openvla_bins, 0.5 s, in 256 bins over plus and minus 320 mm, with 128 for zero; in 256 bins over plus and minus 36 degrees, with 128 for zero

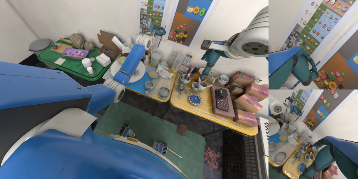R 286 -92 410, 0 53 85, 42 -77 48, 96, tips 15 -12 123, 21 106 124, 4 106 125. L 202 -395 669, 94 -19 30, 32 80 -50, 0, tips 17 -36 107, 19 -52 107, 7 -44 64. Base. Camera 664, 0 -53 -85

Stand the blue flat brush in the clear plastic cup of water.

128 128 128 128 128 128 255 128 128 128 128 128 128 128 128 128 129 128 128 129 128 124 0 128 128 128 128 128 128 128 128 128 128 128 128
